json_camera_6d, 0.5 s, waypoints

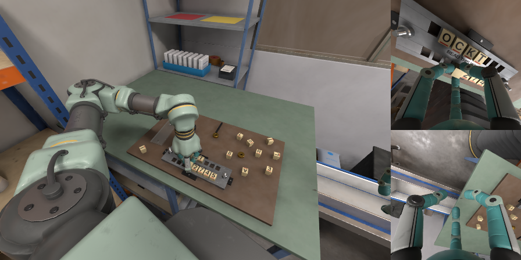R 445 162 343, 0 73 69, -82 -39 42, 38, tips 0 -27 147, 23 14 147, -23 14 147. L -25 122 578, 5 74 67, 84 -39 37, 18, tips 0 17 146, 10 -6 146, -19 -12 147. Base. Head 38 43. Camera 1437, 0 -73 -69
{"right": {"position": [0.445, 0.162, 0.343], "rotation": [-0.574, 0.563, -0.594, -0.819, -0.392, 0.420], "gripper": 0.038, "thumb": [0.000, -0.027, 0.147], "index": [0.023, 0.014, 0.147], "middle": [-0.023, 0.014, 0.147]}, "left": {"position": [-0.025, 0.122, 0.578], "rotation": [-0.538, -0.547, 0.642, 0.842, -0.392, 0.371], "gripper": 0.018, "thumb": [0.000, 0.017, 0.146], "index": [0.010, -0.006, 0.146], "middle": [-0.019, -0.012, 0.147]}, "base": [0.000, 0.000, 0.000], "head": [0.665, 0.753]}

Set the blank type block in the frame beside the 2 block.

{"right": {"position": [0.445, 0.162, 0.343], "rotation": [-0.574, 0.563, -0.595, -0.819, -0.392, 0.419], "gripper": 0.038, "thumb": [0.000, -0.027, 0.147], "index": [0.023, 0.014, 0.147], "middle": [-0.023, 0.014, 0.147]}, "left": {"position": [-0.024, 0.115, 0.571], "rotation": [-0.538, -0.547, 0.642, 0.842, -0.392, 0.371], "gripper": 0.003, "thumb": [0.000, 0.014, 0.145], "index": [0.007, -0.004, 0.144], "middle": [-0.014, -0.008, 0.145]}, "base": [0.000, 0.000, 0.000], "head": [0.665, 0.753]}
